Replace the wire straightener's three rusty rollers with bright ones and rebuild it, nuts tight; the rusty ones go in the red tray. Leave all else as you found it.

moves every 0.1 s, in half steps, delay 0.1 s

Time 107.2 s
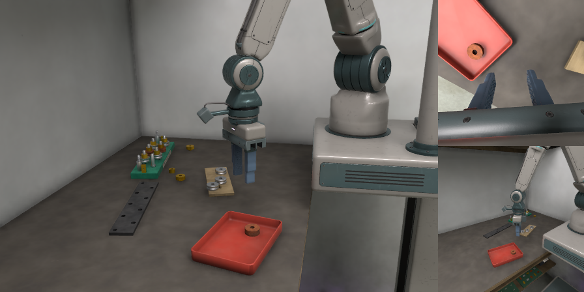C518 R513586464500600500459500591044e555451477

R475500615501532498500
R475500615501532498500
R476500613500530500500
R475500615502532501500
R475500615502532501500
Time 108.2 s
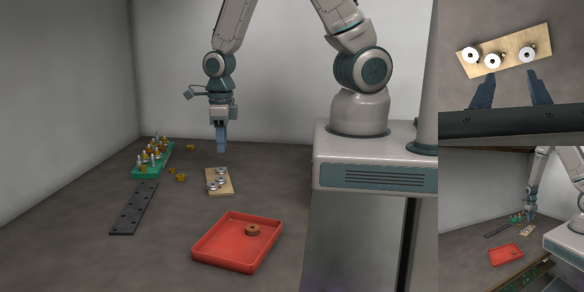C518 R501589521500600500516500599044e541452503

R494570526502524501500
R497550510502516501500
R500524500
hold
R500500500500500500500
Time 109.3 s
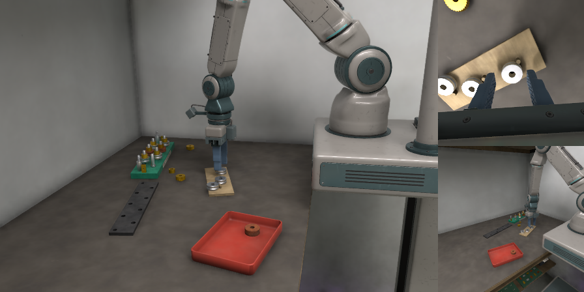C518 R500605527500600500532500595044e526463510

R500520500
hold
hold
R501500498500500500482
hold
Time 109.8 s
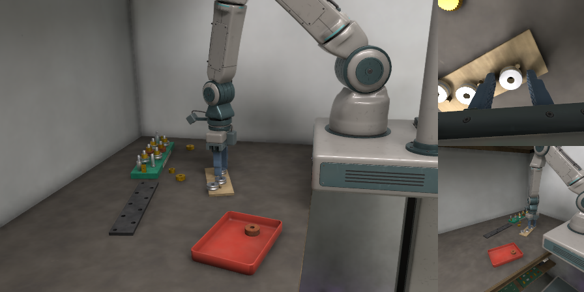C518 R500608527500600500532500595038e523466512

hold
R500500500
R500500500500500500495
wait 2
R500486500
R500468500
R497440501500496500500
R492420503500492500500
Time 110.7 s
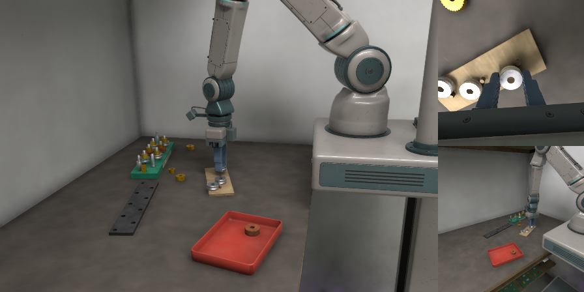C518 R500604527500600500532500595031e526464511

R470416507500490500500
R442430513500488500500
R414458519500486500500
R400482521500488500500
R394496523500490500500
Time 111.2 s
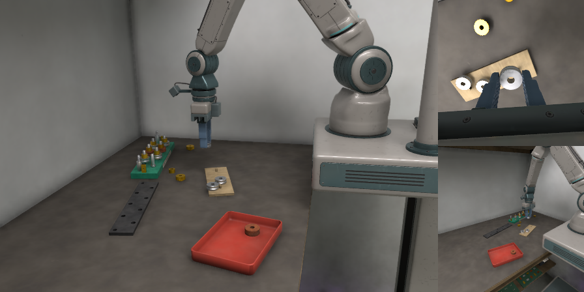C518 R487588529500600500522500598031e534457505

R392498523500490500500
R392500523500488500500e446552504
R394502523500488500500
R398512520502488501500
R410522519501490503500
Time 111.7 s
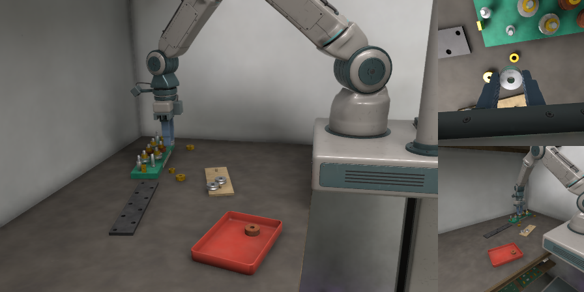C518 R460588535501600500512500599031e520469507

R439532514499492502500
R470530507499494502500
R491520500
hold
hold
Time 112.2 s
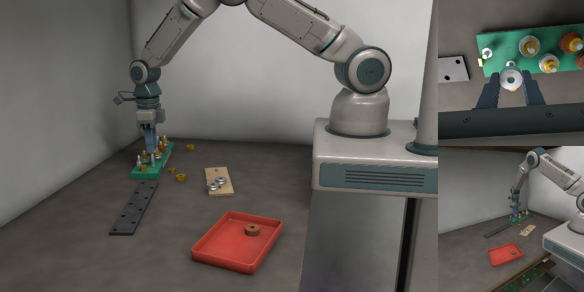C518 R449594537500600500507500600031e512480510

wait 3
R500502500
R500506500
R500512500
R500516500
R502526501
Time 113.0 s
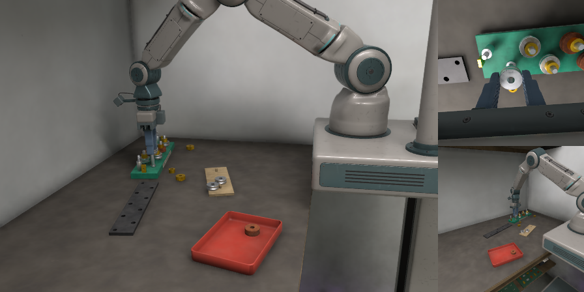C518 R449595537500600500507500600031e511481510

R500536500
R500538500
R500534500
R500520500
hold
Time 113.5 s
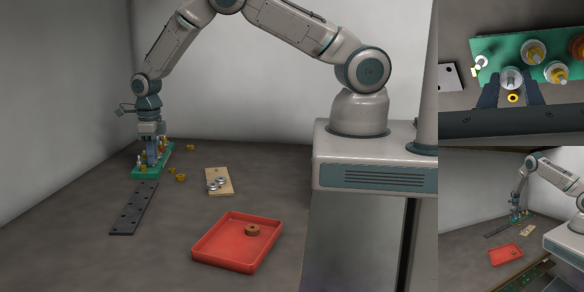C518 R449604538500600500507500600031e508485511

hold
hold
R500500500500500500514
hold
hold
hold
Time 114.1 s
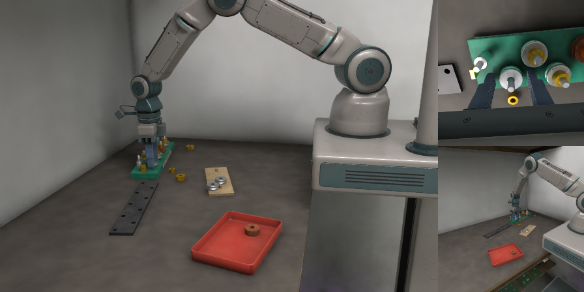C518 R449604538500600500507500600045e508486511

R502496501
R502486501
R500470500
R500450500
R510438498500500500486
R524438497
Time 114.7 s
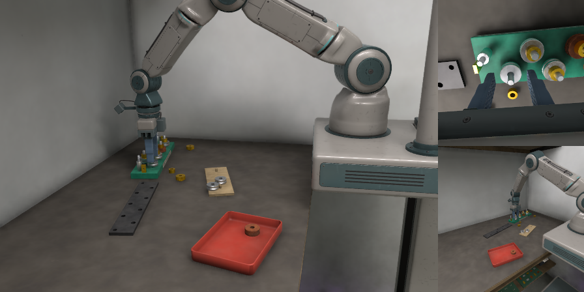C518 R449599538500600500507500600045e510482511

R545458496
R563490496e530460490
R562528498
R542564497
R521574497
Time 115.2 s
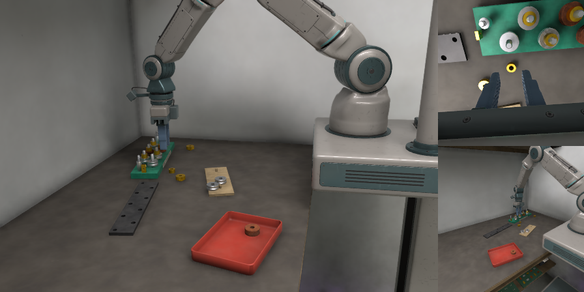C518 R460592537500600500507500600031e517472509

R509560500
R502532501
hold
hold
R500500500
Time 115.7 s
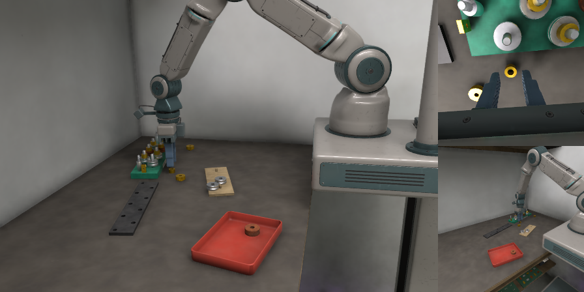C518 R463605537500600500507500600031e513478511

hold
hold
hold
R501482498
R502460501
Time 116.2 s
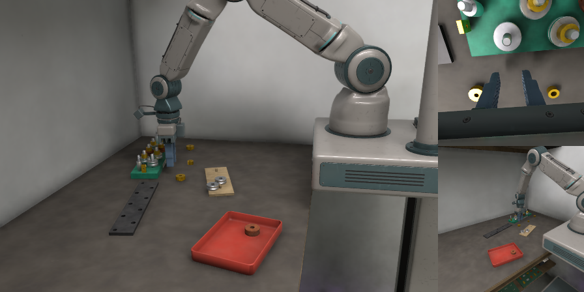C518 R463605537500600500507500600031e513478511

R511432514
R524420532
R544442558
R559482575
R553538567
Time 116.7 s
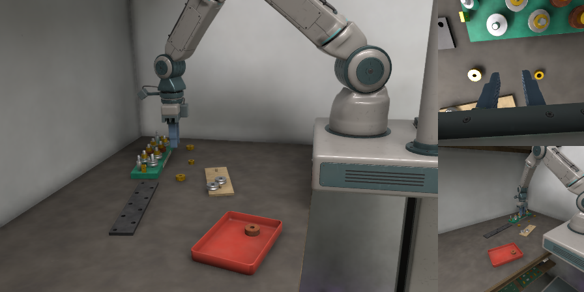C518 R468590542500600500507500600031e521468513

R536572548e476532539
R519576521
R507556508
R502528501
hold
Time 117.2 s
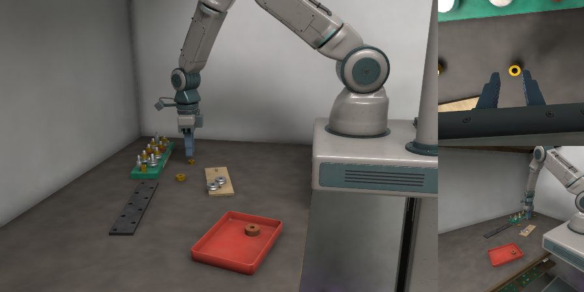C518 R476603553500600500507500600031e518473522

R498500499
hold
hold
R502510505
R504520511
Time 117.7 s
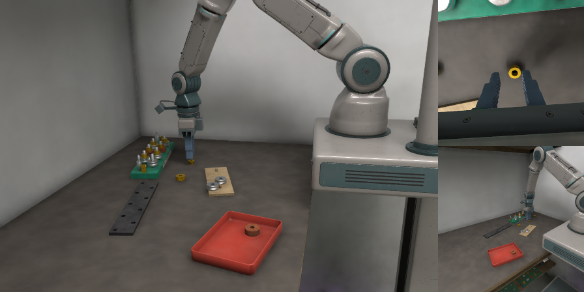C518 R476605553500600500507500600031e517474522

R504528511
R502528505
R501518498
hold
R500500500
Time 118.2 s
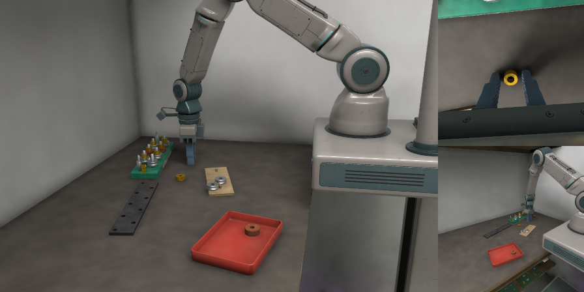C518 R477610554500600500507500600031e515478525

R500500500500500500482
hold
R500500500
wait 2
R500500500500498500495
hold
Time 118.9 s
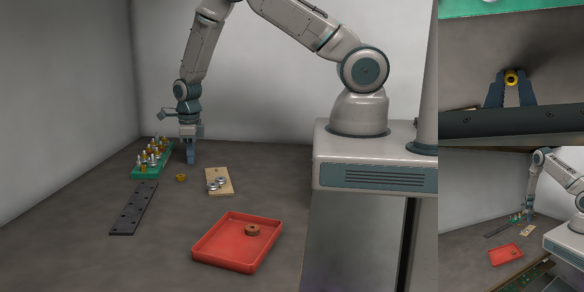C518 R477610554500600500507500600017e515478525

R500500500500500500500
hold
hold
R500484500
R500464500
R498432499
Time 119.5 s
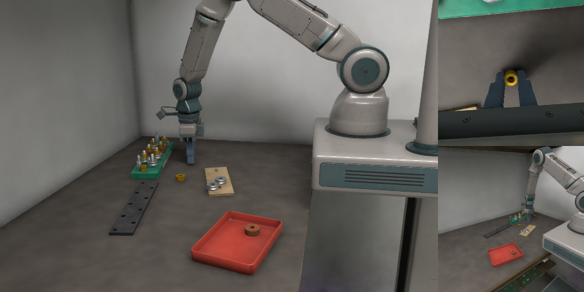C518 R476609554500600500507500600017e515477525

R494412495
R471410483
R446428466
R422458454
R409484445
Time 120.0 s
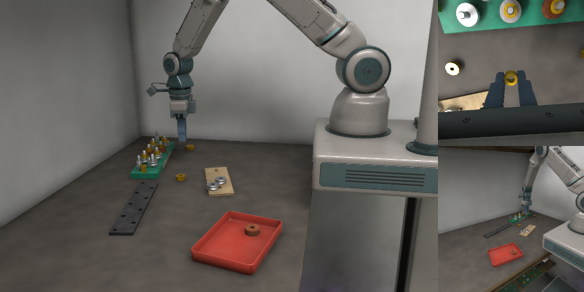C518 R469589550500600500507500600017e522468518

R407506444
R414518448e459552466
R442526464
R469528482
R489520495
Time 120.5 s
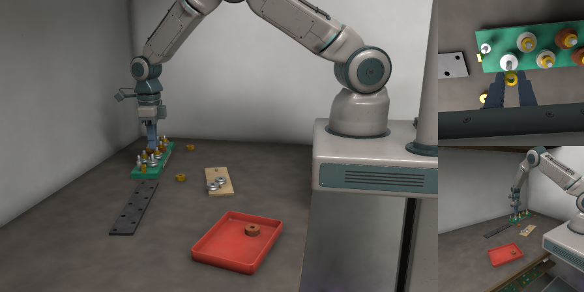C518 R450592538501600500506500600017e513478510

hold
hold
hold
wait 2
R500504500
R500508500
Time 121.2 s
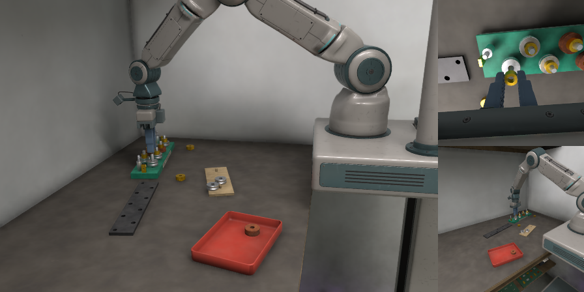C518 R449594537500600500507500600017e512480510

R500512500
R502516501
R502528501
R500534500
R500526500
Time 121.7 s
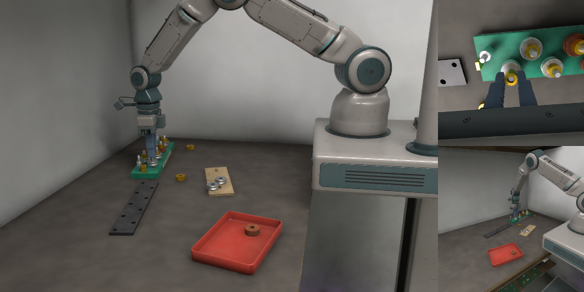C518 R449599538500600500507500600017e510482510

R500510500
hold
hold
R500500500500500500514
hold
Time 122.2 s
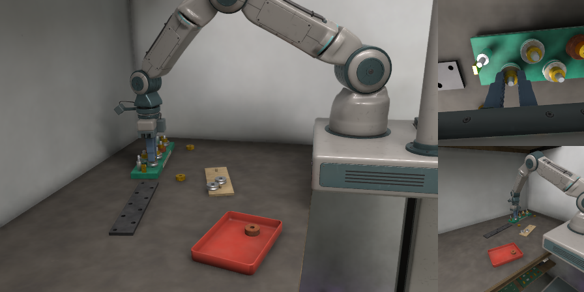C518 R449601538500600500507500600017e509484511

hold
R500500500
R500488500
R500466500
R502446514
R502438539
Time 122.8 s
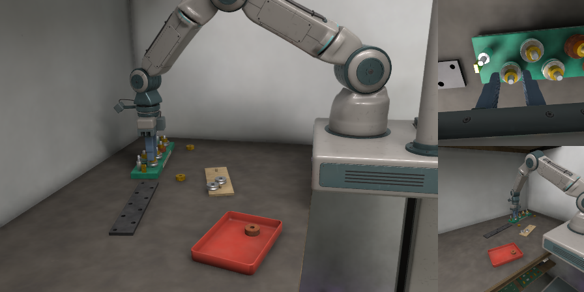C518 R449598538500600500507500600031e510482510

R504448572
R506470599
R509496615
R508512616
R507522593
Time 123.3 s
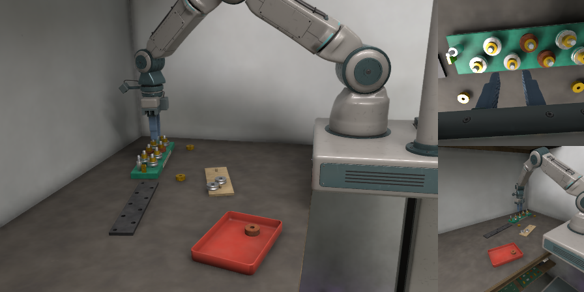C518 R450589556500600500507500600031e513479520

R504530558
R502528523
R499516506
hold
hold
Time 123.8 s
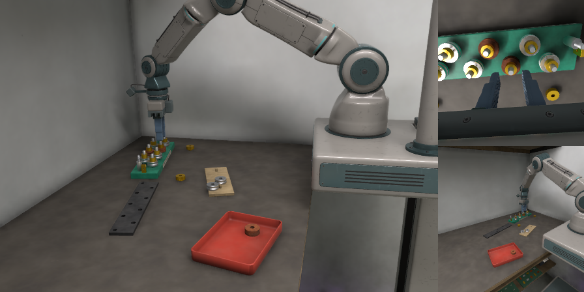C518 R451594570500600500507500600031e511485529

hold
R500512500
R498526499e488518496
R498536499
R498532499
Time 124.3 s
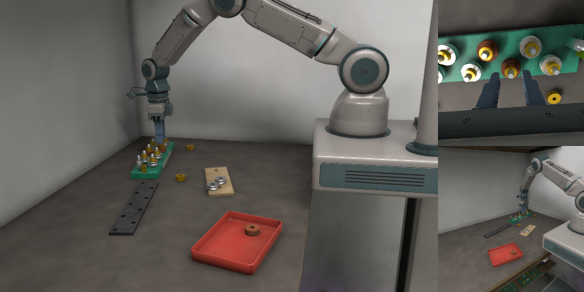C518 R451598570500600500506500600031e510487529

R499520502
hold
hold
R500498500500500500469
hold
